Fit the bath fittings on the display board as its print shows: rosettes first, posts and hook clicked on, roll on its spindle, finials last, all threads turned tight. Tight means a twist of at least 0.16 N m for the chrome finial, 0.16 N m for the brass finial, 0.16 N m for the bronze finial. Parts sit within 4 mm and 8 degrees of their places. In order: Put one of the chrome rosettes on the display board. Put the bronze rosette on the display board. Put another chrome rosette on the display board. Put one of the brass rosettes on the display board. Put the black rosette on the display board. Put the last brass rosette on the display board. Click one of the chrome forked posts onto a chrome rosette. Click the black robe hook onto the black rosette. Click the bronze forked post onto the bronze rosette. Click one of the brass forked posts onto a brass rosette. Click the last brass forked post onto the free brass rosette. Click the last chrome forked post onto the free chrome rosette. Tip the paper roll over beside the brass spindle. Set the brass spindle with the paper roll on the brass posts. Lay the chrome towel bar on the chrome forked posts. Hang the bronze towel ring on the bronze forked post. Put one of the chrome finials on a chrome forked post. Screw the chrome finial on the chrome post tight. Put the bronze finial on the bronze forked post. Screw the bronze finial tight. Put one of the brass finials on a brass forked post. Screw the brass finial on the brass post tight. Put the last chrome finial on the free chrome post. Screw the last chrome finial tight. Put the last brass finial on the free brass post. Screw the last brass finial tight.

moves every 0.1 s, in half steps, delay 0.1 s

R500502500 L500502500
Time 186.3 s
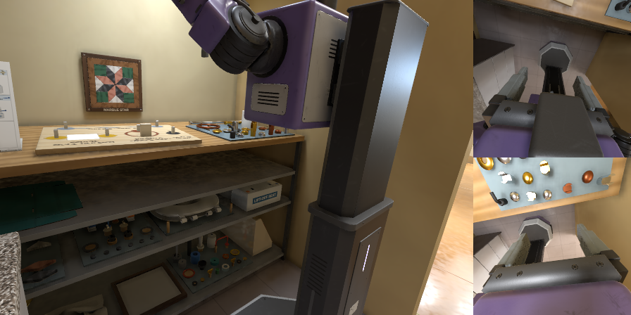C516 R549500553500600500578500563094e625447517 L486481459500600500578500563094e446432385

B502500504
B509500514
B518500530
R493504503 L494504501 B528501545
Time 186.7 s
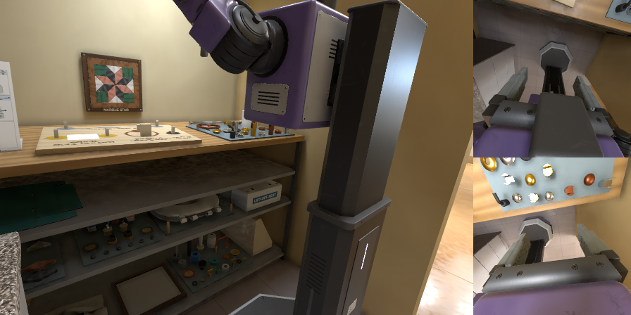C516 R546499554500600500576500565094e623447519 L484481458500600500576500565094e446432384

R489506504 B535502558
R490504503 B541502567
R492502499 B545503572
B548503576
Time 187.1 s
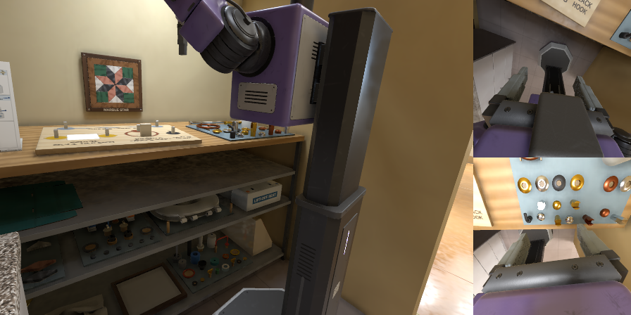C516 R510500561500600500564500577094e596447537 L465481456500600500564500577094e441432377

B548503578
B546503574
B542503569
B537502560
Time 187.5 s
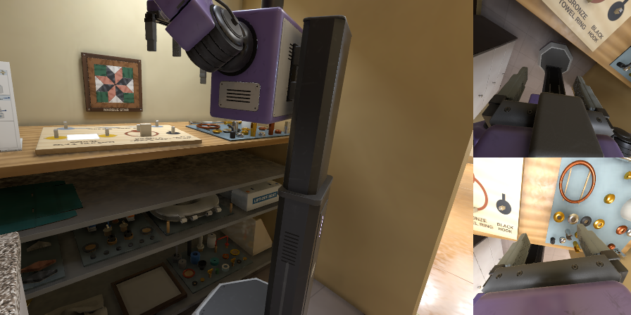C516 R463500561500600500546500589094e552447555 L443481449500600500546500589094e437432366

B530502547
B522501534
R508500501 B512501520
L506500501 B504501505
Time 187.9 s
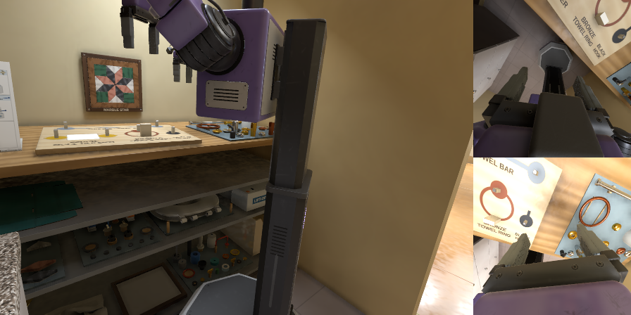C516 R435500555501600500534500594094e519447563 L430482441501600500534500594094e435432357

R510500501 B500501495
L506500501 B499501489
B500501483
B500501478
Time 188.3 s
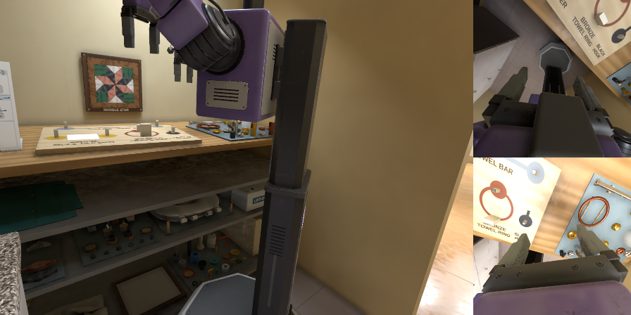C516 R439500557500600500535500593094e522447563 L431481443500600500536500593094e434432359

R498504502 B500501471
R502502502 L500502502 B500501466
B500501460
B500501455
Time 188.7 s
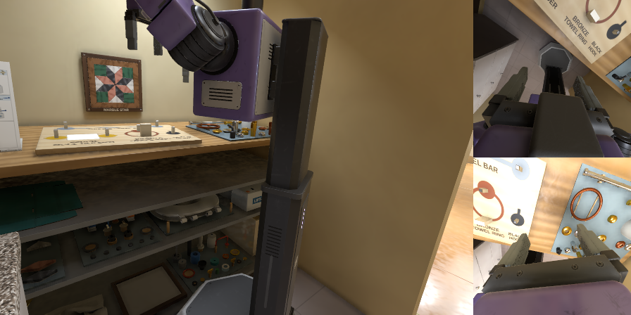C516 R451500564500600500545500589094e535447562 L432481452500600500545500589094e427432368

B500501450
B500501446
R500502500 B500501441
R502502500 L502502500 B501501436
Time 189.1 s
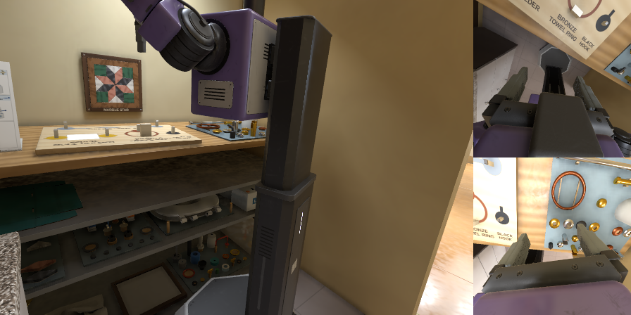C516 R472500573500600500558500582094e555447558 L435481465500600500558500582094e418432383

B501501432
B500501427
B500501424
L502502500 B500501422
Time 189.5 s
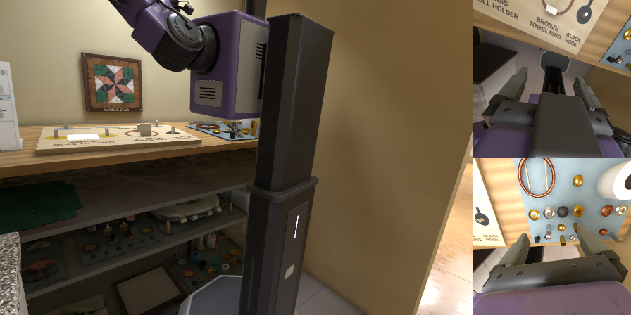C516 R502500580500600500573500568094e580447548 L444481482500600500573500568094e410432405

B501501419
B501501416
R502502500 B501501413
B500501411
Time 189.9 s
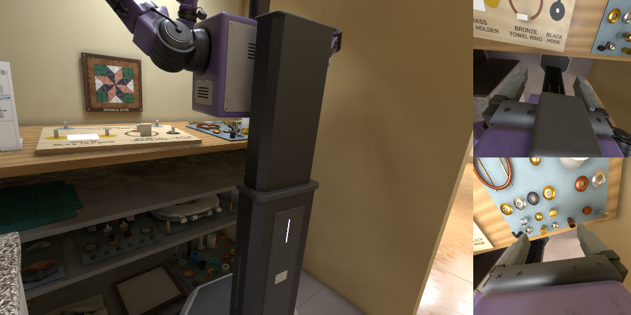C516 R532500581500600500586500552094e598447536 L455481497500600500586500552094e406431425

B501501410
B501501410
B501501409
B501501408
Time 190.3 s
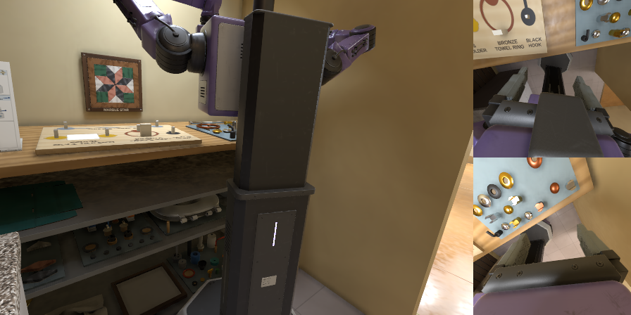C516 R574500571500600500597500525094e627447506 L476481513500600500597500525094e409431462

B501501409
B501501410
B501501411
B501501412
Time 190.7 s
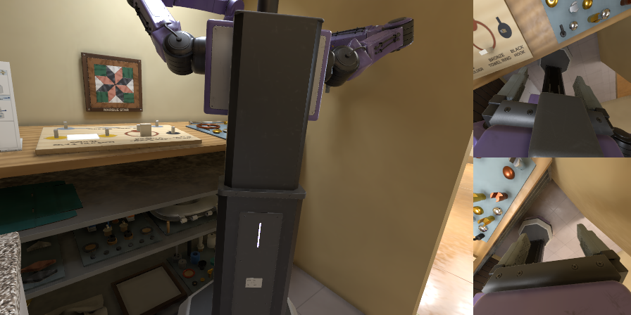C516 R607500553500600500600500499094e642447476 L498481521500600500600500499094e420431489

B501501413
B501502416
B501502419
B501502421
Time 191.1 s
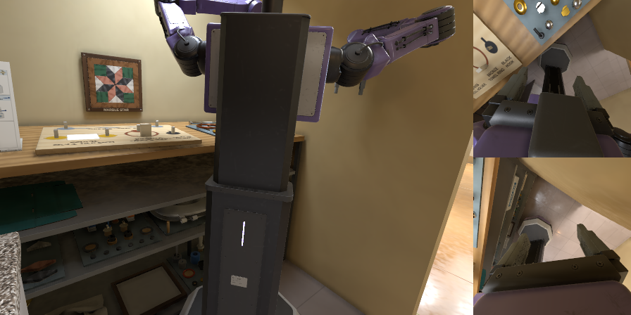C516 R633500528500600500597500475094e648447445 L519481524500600500597500475094e436431512

B501502425
B502502428
B502502432
R498502502 B501502436
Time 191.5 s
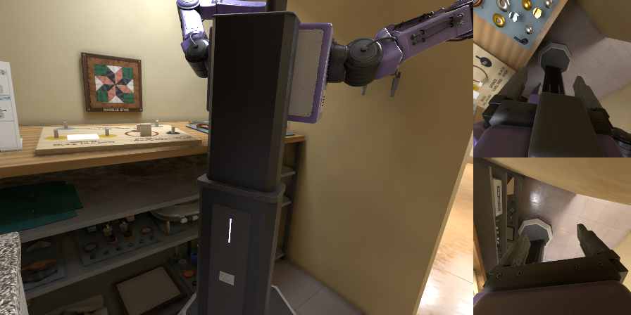C516 R648500506500600500591500458094e648447425 L536481522500600500591500458094e450431524

B501502441
B502502447
B502502451
L498502502 B502502454
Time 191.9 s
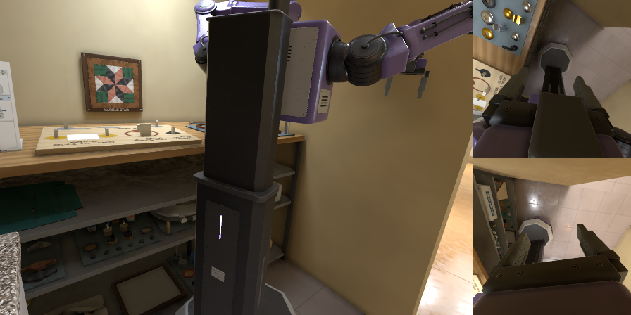C516 R658500483500600500582500443094e645447403 L550481518500600500582500443094e466431535

R500502502 B502502461
L498502500 B502502467
B501502472
B501502477
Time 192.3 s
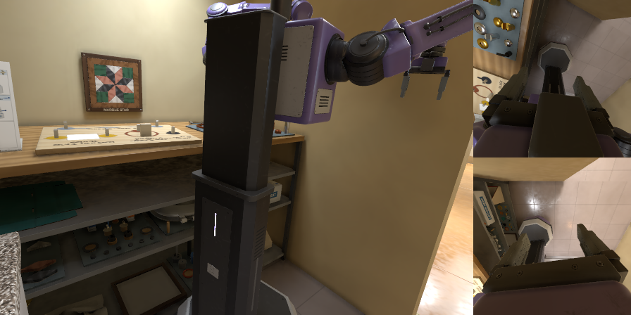C516 R663500468500600500576500435094e640447389 L559481515500600500576500435094e478431540

R498502502 B501502484
R497502504 L498502502 B501502490
hold
hold
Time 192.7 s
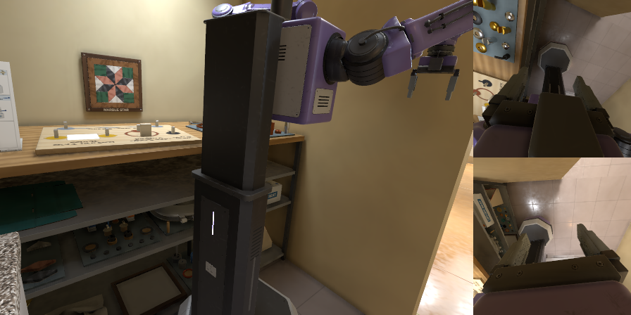C516 R664500462500600500573500431094e638447383 L562481513500600500573500431094e484432542

hold
hold
hold
B500500500
L504504503502498498500
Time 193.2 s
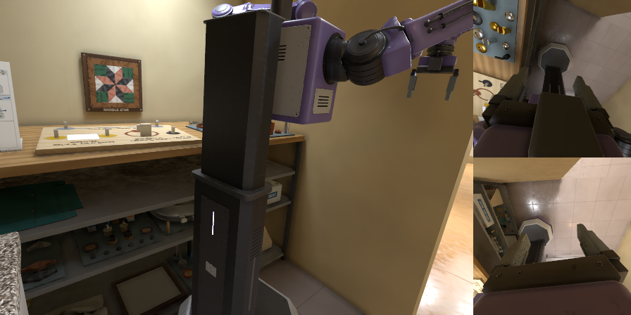C516 R664500463500600500573500431094e638447383 L562481513500600500573500432094e483432542

L511510510505496497500
L521520521511490494500
L535530535516484488500e509490491
L549538550523478483500e512484486
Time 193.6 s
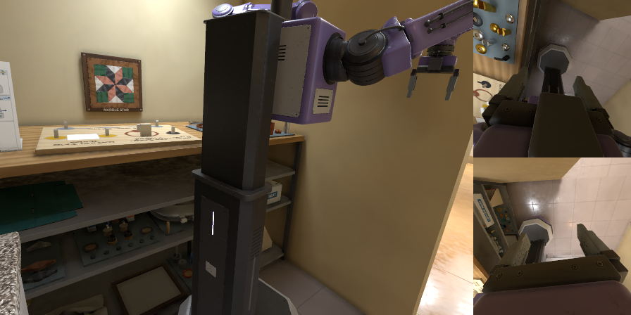C516 R664500463500600500573500431094e638447383 L563482515501600502574500433094e484432542

L559544563530474476500e515480480
L570550577535472471500e519480479
L576552588537470465500e522478477
L581550597536470459500e524474473
